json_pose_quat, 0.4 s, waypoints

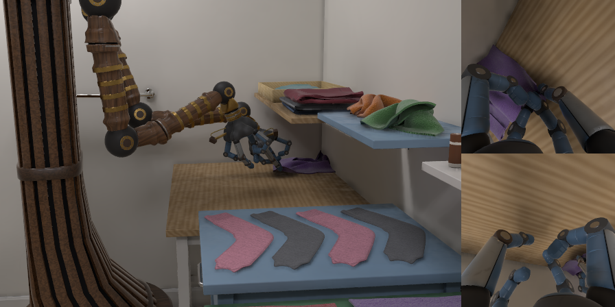R 607 -126 857, 38 -3 -93, 60 77 22, 33, tips 0 -25 177, 34 0 132, 0 28 179, -34 0 133. L 784 83 783, 54 -12 -83, -30 -95 -6, 3, tips 0 13 183, 35 0 132, 0 -9 178, 20 0 144. Camera 46 -1943 1282, 25 95 -20, 97 -26 -1
{"right": {"position": [0.607, -0.126, 0.857], "rotation": [0.185, 0.333, 0.923, 0.051], "gripper": 0.033, "thumb": [0.000, -0.025, 0.177], "index": [0.034, 0.000, 0.132], "middle": [0.000, 0.028, 0.179], "ring": [-0.034, 0.000, 0.133]}, "left": {"position": [0.784, 0.083, 0.783], "rotation": [0.017, 0.944, -0.153, 0.291], "gripper": 0.003, "thumb": [0.000, 0.013, 0.183], "index": [0.035, 0.000, 0.132], "middle": [0.000, -0.009, 0.178], "ring": [0.020, 0.000, 0.144]}}

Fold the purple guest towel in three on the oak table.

{"right": {"gripper": 0.032}, "left": {"position": [0.743, 0.083, 0.783], "rotation": [0.018, 0.945, -0.153, 0.287], "gripper": 0.000, "thumb": [0.000, 0.008, 0.181], "index": [0.034, 0.000, 0.132], "middle": [0.000, -0.006, 0.176], "ring": [0.021, 0.000, 0.143]}}
